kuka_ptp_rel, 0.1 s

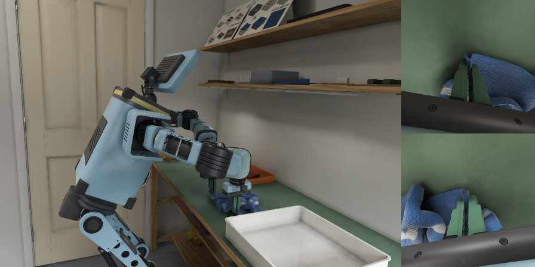R joints 107 75 -99 122 -101 72 -41, 402 -347 832, 4 6 -100, -100 1 -4, 4. L joints 118 -9 -111 87 -89 64 7, 398 -134 832, 3 -9 -100, 100 1 3, 4. Torso joints 412. Base. Camera -192 -1283 1341, 40 90 -17, 92 -40 4

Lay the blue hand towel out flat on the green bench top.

R: PTP_REL {A1 1.58, A2 -0.31, A3 1.26, A4 0.97, A5 1.62, A6 3.94, A7 0.85}
R: GRIP(1.4)
L: PTP_REL {A1 1.61, A2 1.40, A3 1.53, A4 1.80, A5 2.35, A6 2.39, A7 -0.63}
L: GRIP(0.0)
